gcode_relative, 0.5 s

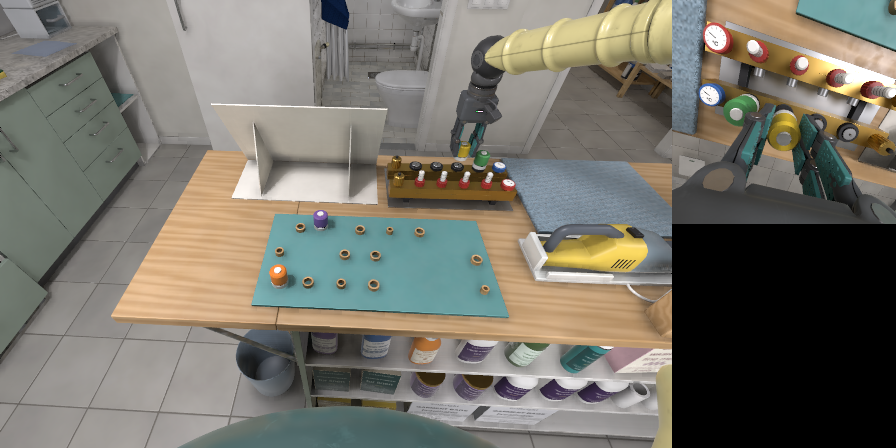R 893 -386 129, 0 0 -100, 8 100 0, 34. Base. Camera 131 -4 622, 70 -3 -72, -4 -100 0

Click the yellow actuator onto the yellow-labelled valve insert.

G91 G1 X0.0 Y-0.2 Z-21.3 A0.0 B0.0 C0.0 S24.3
